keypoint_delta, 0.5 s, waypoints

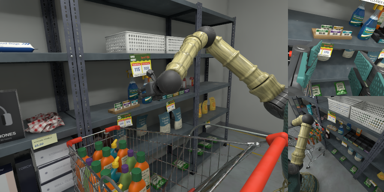R 7 152 785, -36 33 87, 92 -1 38, 57. Base. Camera 709, -1 21 98, 100 4 0

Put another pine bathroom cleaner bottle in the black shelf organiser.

R447558319528520513535521492 B500500500
